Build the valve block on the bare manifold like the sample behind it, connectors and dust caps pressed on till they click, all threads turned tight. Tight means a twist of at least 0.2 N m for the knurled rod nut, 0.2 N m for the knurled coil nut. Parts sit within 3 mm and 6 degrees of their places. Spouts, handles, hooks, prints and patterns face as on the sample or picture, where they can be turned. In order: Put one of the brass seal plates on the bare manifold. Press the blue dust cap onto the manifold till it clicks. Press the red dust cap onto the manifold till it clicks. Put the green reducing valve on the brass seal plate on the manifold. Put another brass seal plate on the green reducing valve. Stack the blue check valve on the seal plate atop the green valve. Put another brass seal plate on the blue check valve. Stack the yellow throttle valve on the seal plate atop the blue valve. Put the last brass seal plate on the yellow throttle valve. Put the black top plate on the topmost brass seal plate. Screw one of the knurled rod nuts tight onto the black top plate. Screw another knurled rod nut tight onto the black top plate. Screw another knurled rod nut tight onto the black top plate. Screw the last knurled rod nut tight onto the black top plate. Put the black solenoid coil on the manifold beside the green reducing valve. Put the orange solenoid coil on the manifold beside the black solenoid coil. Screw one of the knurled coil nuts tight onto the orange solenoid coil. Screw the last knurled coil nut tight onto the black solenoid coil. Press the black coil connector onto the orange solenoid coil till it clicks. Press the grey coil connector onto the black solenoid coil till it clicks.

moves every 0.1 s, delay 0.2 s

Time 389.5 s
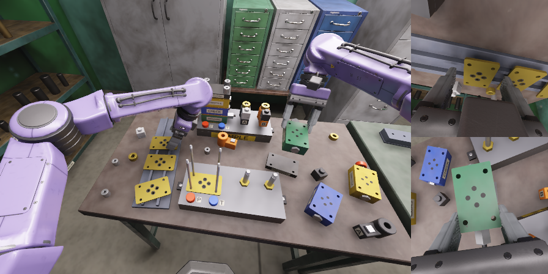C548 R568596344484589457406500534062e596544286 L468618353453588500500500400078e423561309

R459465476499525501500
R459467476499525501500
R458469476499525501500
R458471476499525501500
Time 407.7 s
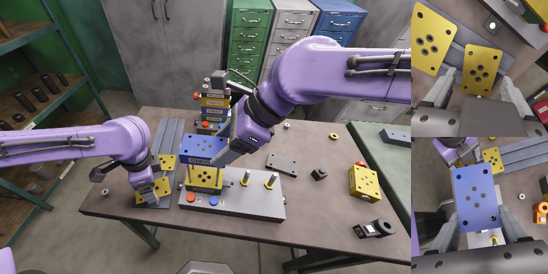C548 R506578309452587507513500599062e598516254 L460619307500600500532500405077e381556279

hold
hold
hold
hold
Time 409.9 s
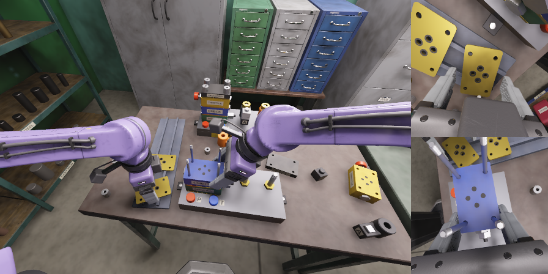C548 R506603309452588507513500599062e595518262 L460620307500600500532500405077e381556279

hold
hold
R500500500500500500510 L500500499500500500460
R500500500500500500507 L500500499500500500460
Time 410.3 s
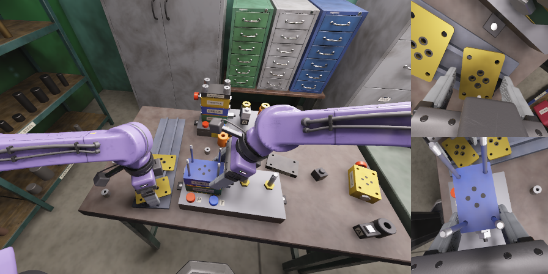C548 R506603309452588507513500599062e595518262 L460624307500600500532500405077e381557280

L500500499500500500460
L500500500500500500490
R501499499 L500498500500500500490
R507492498 L500490500500500500490
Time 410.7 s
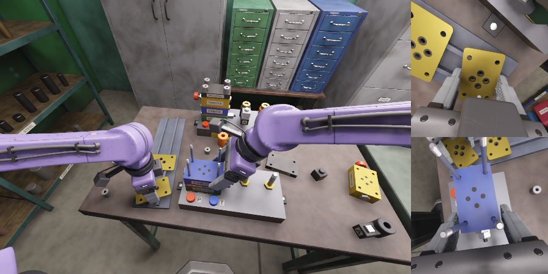C548 R506603309452588507513500599069e595518262 L460624307500600500532500405061e381557280

R516484498 L500479500
R529476497501497500500e530509479 L501461500
R541473497501494500500e539517476 L503446500
R554479499500488500500e547528477 L506436500500501500500
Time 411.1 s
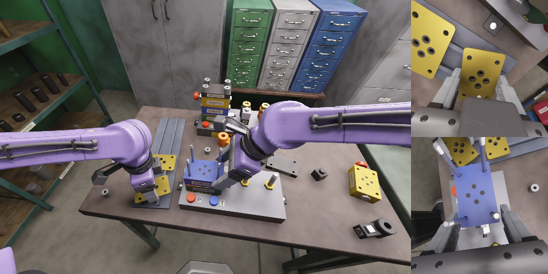C548 R509600308452588507513500599069e597519260 L460620307500600500532500405061e381556279

R564489501500482499500e547536481 L508432500500503500500
R571498503499478499500e545541484 L512431501500504500500
R573504503499476499509e539541487 L516432501500505500500
R574509503499475499500e532539488 L523434501500508500500
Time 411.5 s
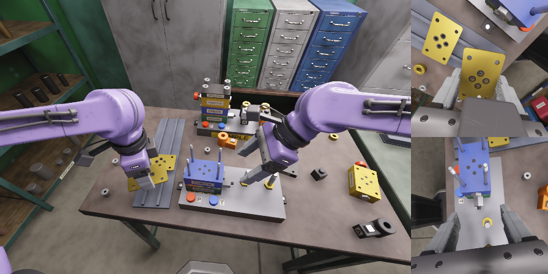C548 R526594308452587501499499600069e611526253 L461601307500600500531500405061e382549277

R574512503500475499500e525534489 L531438501500510500500
R575515503500475499500e520531491 L542448502500514500500
R574516504500476499500e516527494 L551461503500517500500e547472521
R575518504500476499500 L559480503500520500500e550481528
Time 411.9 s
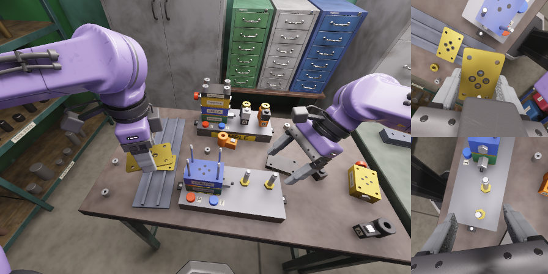C548 R549596310453588488473499596078e623539249 L469580308500600500522500403061e390537277

R574520504500476499500 L561497503500521500500e551490531
R574520504500476499500 L555511503500519499500
R574521504500476498500 L546518502500516499500
R574521504500476498500 L533518501500511499500
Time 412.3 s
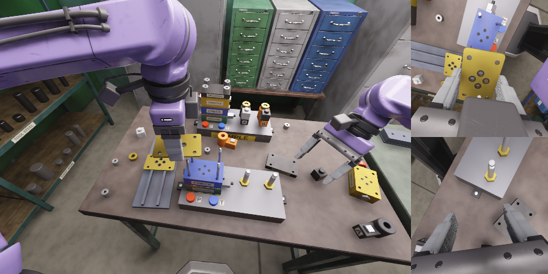C548 R573602311458588476448499586078e627548247 L487573309499600500501500400061e405530285

R573521504500476498500e500508510 L522515501500508499500
R573520504500476498500e499507513 L512510501
R572519504500476499500e499508514
R566517503500478499500e498506515
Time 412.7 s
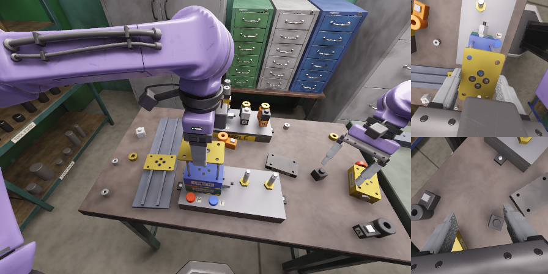C548 R597608313466588467428499569078e628551248 L498578309500600500488500401061e416530292

R557514503500481499500e498507514
R544511502500485498500e498506512
R531507502500490499500e498503509
R518504501500494499500
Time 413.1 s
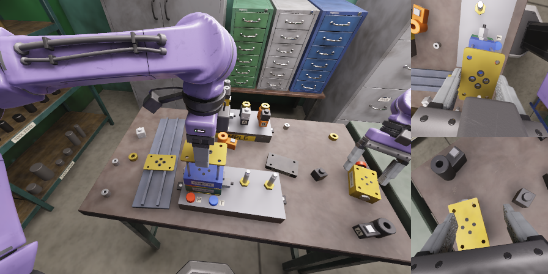C548 R617614314475588460414499551078e628554252 L499580309500600499487499401061e417531293

hold
hold
hold
hold
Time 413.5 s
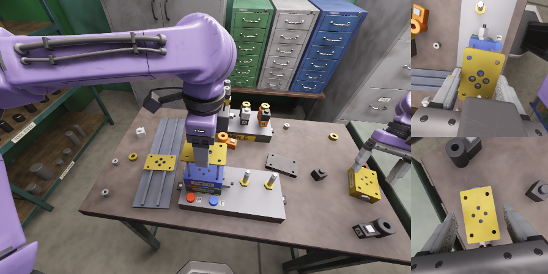C548 R623615314478588458410499544078e627555255 L499580310500600499487499401061e417531293

L500502499501500501500
L500505499
L500508499
L500510500
L500511500
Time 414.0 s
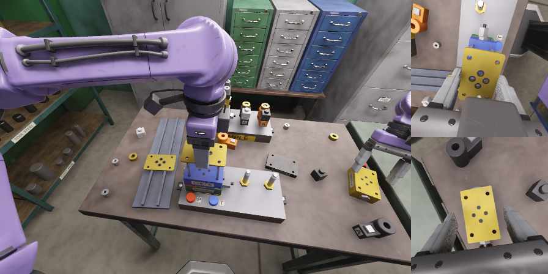C548 R623615315479588458410500544078e627555255 L499581309500600500487500401061e417531293

L499510500e499507505
L499507499
hold
L500502500
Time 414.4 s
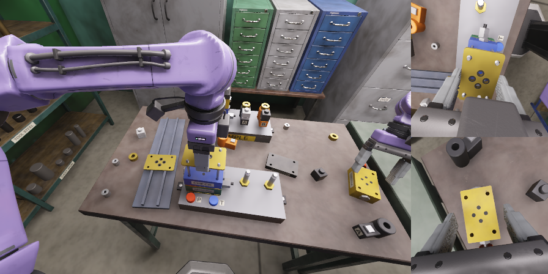C548 R623615315479588458410500544078e627554255 L499584309499600500487500401061e417532294

hold
hold
L500500500
L500498500
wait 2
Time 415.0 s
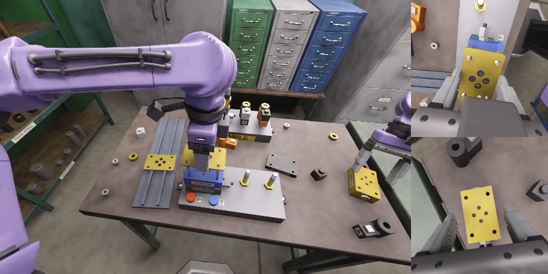C548 R623615315479588458410500544078e627555255 L499584309499600500487500401061e417533295

hold
L500499500
hold
L500500500
L500502500
hold
L500502500
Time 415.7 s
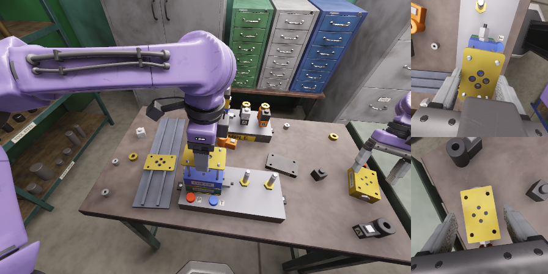C548 R623615315479588458410500544078e627554255 L499584310499600500487500401061e417533295

hold
hold
hold
L500509499
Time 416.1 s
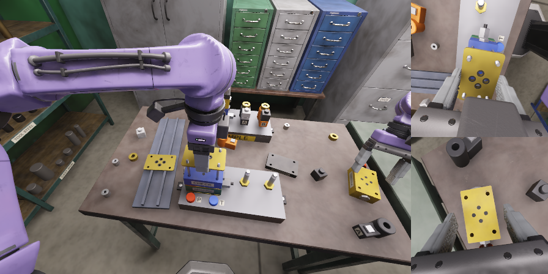C548 R623615315479588458410500544078e627555255 L499585310499600500487500401061e417533295

L500520499
L499530499
L499534500e497517510
L500530500
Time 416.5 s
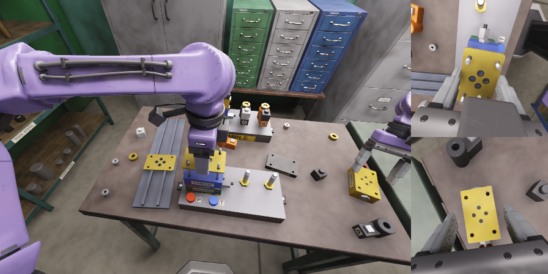C548 R623615315479588458410500544078e627555255 L499589310499600500487500401061e417534295

L500523500
L500513499
L500506499
hold
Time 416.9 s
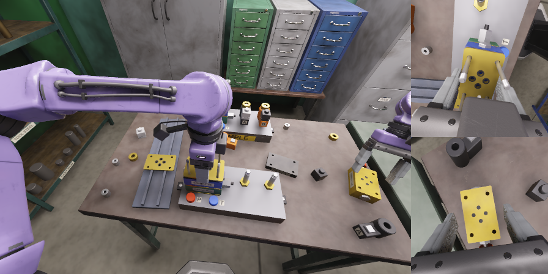C548 R623615315479588458410500544078e627554255 L499598310499600500487500401061e416539298

hold
hold
R500509500
R501518500
R501525500
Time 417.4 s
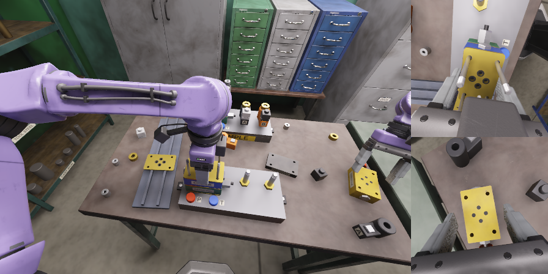C548 R623615315479588458410500544078e627554255 L499599309500600500487500401061e416539299

R500524500
R500517500
hold
hold
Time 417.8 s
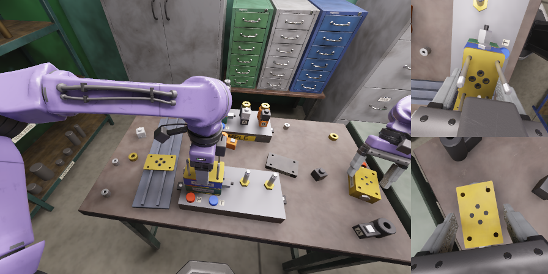C548 R624622315479588458410500544078e627557256 L499599309500600500487500401061e416539299

R500501500500500500460 L499500500500500500510
R500500499500500500460 L500500500500500500507
R500500500500500500460
R500500500500500500490
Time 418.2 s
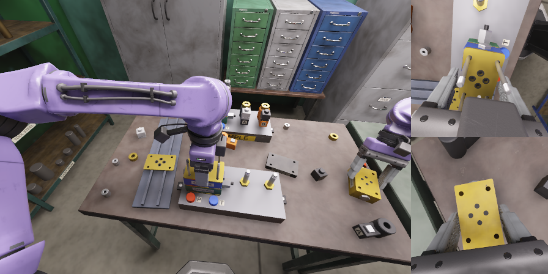C548 R624624315479588458410500544061e628557256 L499599309500600500487500401071e416539299

R499498500500500500490 L500498500
R496491499500498500490 L499490500
R490481499500496500500 L499478500
R476468498500490500500 L495461501e497485489
R461459497500484500500e494482499 L489448503500499499509e494481484
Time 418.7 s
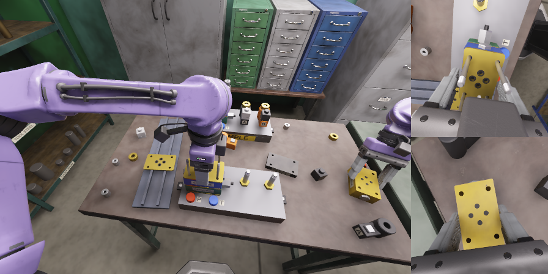C548 R623624314479588458410500544061e627557256 L499598309499600500487500401068e416539298

R449454497500478500500e491478502 L477445508e485483481
R444454497500476500500 L465451513500498500500e477488480
R442456497500475500500 L452470518500498500500e467500482
R441459496500475500500 L444490522500498500500e460512484
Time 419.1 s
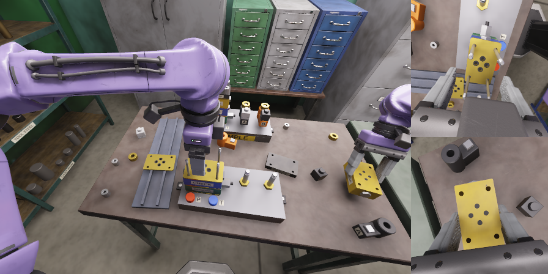C548 R613613314486589456405500530061e626552255 L496584311500600500488500401077e414534294

R440461496500474500500 L440511523500498500500e456523487
R440462496500474500500 L440525523500497500500e457529488
R440463497499474500500 L443535522e459534489
R441465497499474500500 L446541521500497501500e463536489
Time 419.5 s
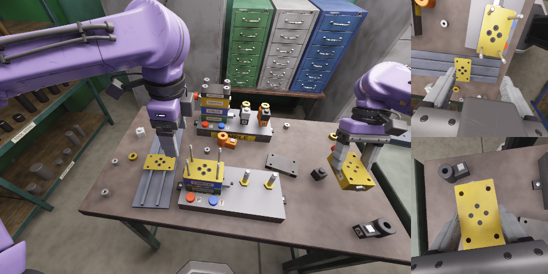C548 R595600313499589454400500502061e621543258 L480578317500600500490500401077e402536288

R441467497499474500500 L449545520
R440469497500475500500 L451548519500498501500
R440470497500475500500 L453549518500498500500
R440471497500475500500e460477517 L456550517500498500500
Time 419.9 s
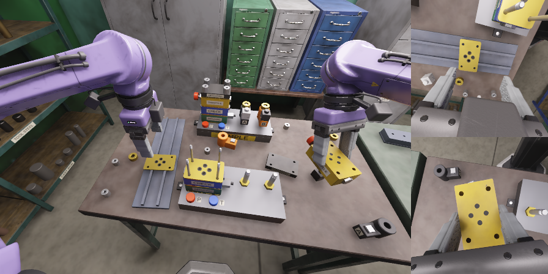C548 R576589312513588455404500473061e611533264 L462590324500600500493500400077e389547284

R441473498500474500500 L461546514500498500500
R441475498500474500500 L468541512
R441478498500475500500 L476532508
R441480498500475500500e454488515 L484523506
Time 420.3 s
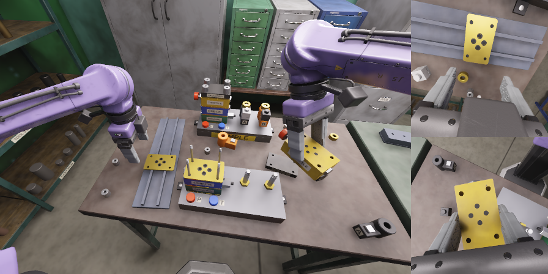C548 R557580311525589461415500447061e599525269 L448606330501600499495499400077e381558280

R441482498500475500500 L491513503
R441485499500475500500 L496506501501499500500
R441488499499475500500
R440490499500474500500e447494507
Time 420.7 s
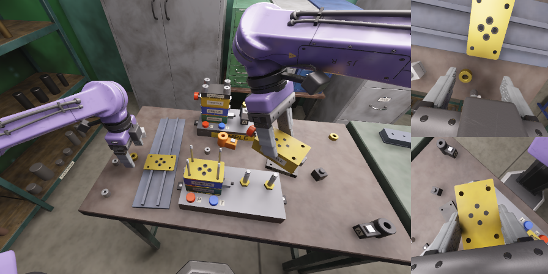C548 R538574310535588470434501425061e584521274 L441615333500600499496499400077e378562277

R440494499500474500500e448499507
R440499499500475500500e448501505
R445504499500477500500e451504503
R451508500500479500500e457507504
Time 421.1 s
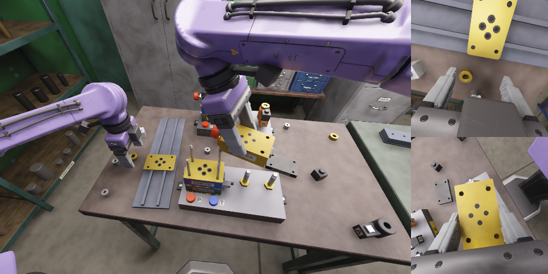C548 R519571310543588481458500409061e567519277 L441616333500600500496500400077e378563277

R462508500500484500500e468508505
R473507500500488500500e478508505
R485504500e488505503
Re495503501
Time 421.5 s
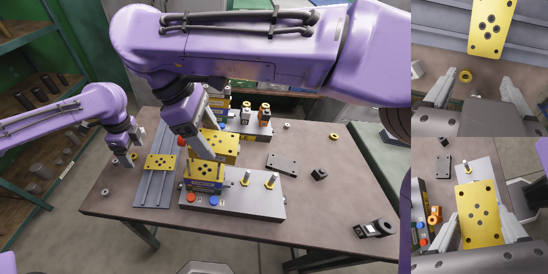C548 R502573310546588491481500402061e553521278 L441615333500600500496500400077e378563277

R498499500
hold
hold
hold
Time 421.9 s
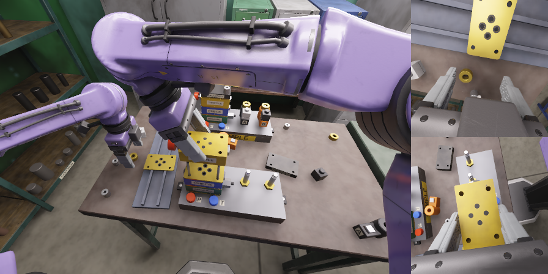C548 R498574310546588494487500401061e550523279 L441615333500600500496500400077e378563277

hold
R501498500
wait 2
R501502499
R501505499500500499500
R501508499
R501509499
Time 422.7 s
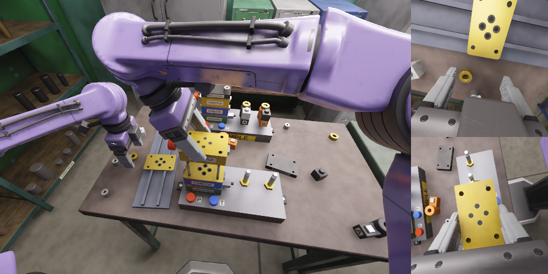C548 R498575310546588494487500401061e550523280 L441615333500600500496500400077e378563277

R500509500
R500508500
R500505499
R500502499
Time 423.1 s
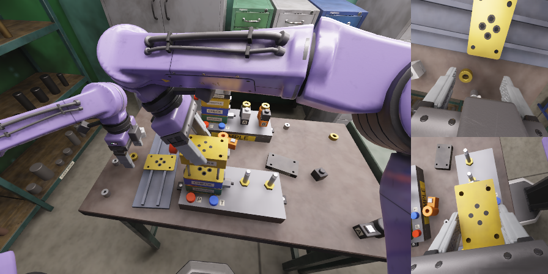C548 R499578310547588494487500401061e550524281 L441615333500600500496500400077e378563277

hold
hold
hold
R500507500
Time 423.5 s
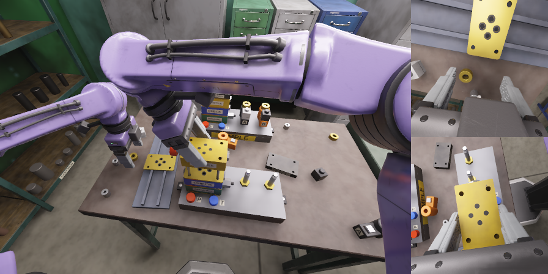C548 R498580310547588494487500401061e550525282 L441615333500600500496500400077e378563277

R500517500
R500527500
R500530500
R500527499
R500520499e502512511
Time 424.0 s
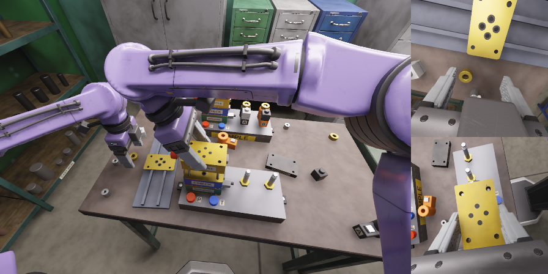C548 R498584310547588494487500401061e551527284 L441615333500600500496500400077e378563277

R500511499e502509507
Re501505504
hold
hold
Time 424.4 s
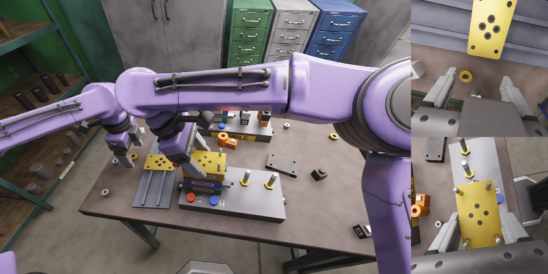C548 R498593310547588494486500401061e552531287 L441616333500600500496500400077e378563277

hold
R500500499500500500510
R500500500500500500507
hold
L500500500
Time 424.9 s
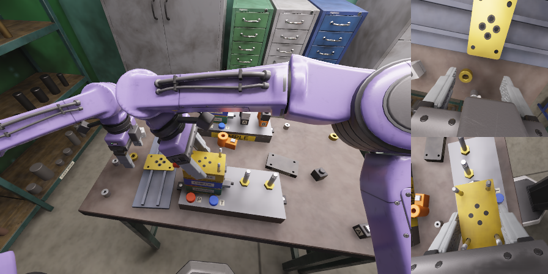C548 R498593310547588494487500401071e552531288 L441615333500600500496500400077e378563277

R501499500 L501500500
R501491499 L508500500
R502479500 L517501499
R506463501 L530502498e514496519
